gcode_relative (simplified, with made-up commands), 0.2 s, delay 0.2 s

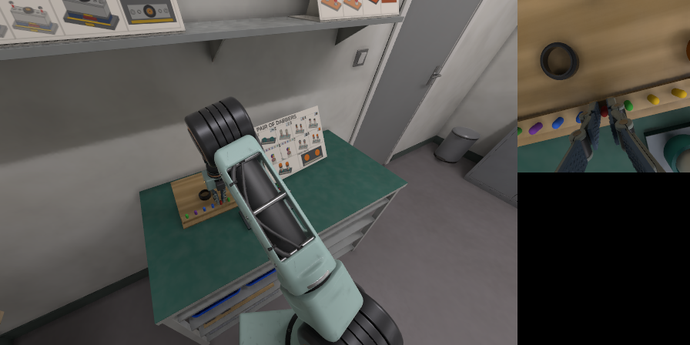R 559 262 51, 8 5 -100, 41 -91 -1, 14. Base. Camera 2 129 735, 72 -5 -69, -7 -100 0

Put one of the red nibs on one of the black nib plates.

G91 G1 X0.0 Y0.0 Z0.0 A-0.5 B0.0 C0.0 S7.4
